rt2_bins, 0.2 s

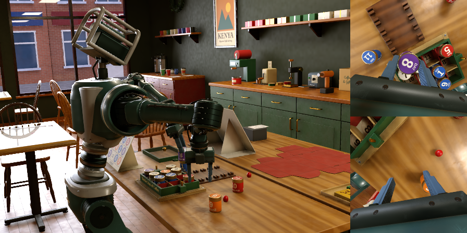R 319 -222 109, 2 8 -100, 90 -43 -1, 66. L 401 80 148, 23 -19 -95, -64 -77 0, 45. Base. Camera -385 -1510 621, 42 89 -18, 90 -44 -4

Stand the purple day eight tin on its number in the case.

0 134 107 128 124 130 101 101 106 98 128 128 128 123 158 128 128 128
